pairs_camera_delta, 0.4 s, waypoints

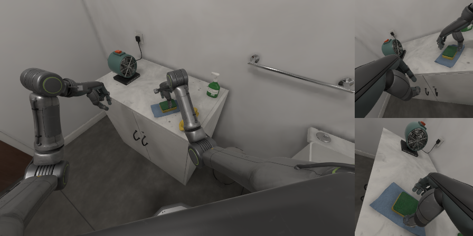R -64 -102 796, 0 63 77, -41 -71 58, 78, tips 18 8 148, 25 103 149, 5 104 149, -15 104 145, -33 106 130. L -331 -63 633, 18 62 77, -12 79 -60, 6, tips 18 -38 148, 18 -73 149, 8 -52 89, -12 -48 79, -25 -47 71. Camera 611, 0 -64 -77

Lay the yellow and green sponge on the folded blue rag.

R: position x=+39 y=-44 z=-63 rotation rx=-1.3 ry=-1.4 rz=+0.4 grip=-1 thumb thumb_x=+0 thumb_y=+0 thumb_z=-1 index index_x=+0 index_y=+1 index_z=+0 middle middle_x=+0 middle_y=+0 middle_z=+0 ring ring_x=+0 ring_y=+0 ring_z=+0 little little_x=+0 little_y=+0 little_z=+0 | L: position x=+0 y=+0 z=+0 rotation rx=+0.0 ry=-0.1 rz=+0.0 grip=-1 thumb thumb_x=+0 thumb_y=+0 thumb_z=+0 index index_x=+0 index_y=+0 index_z=+0 middle middle_x=+0 middle_y=+0 middle_z=+0 ring ring_x=+0 ring_y=+0 ring_z=-1 little little_x=+0 little_y=+0 little_z=+0
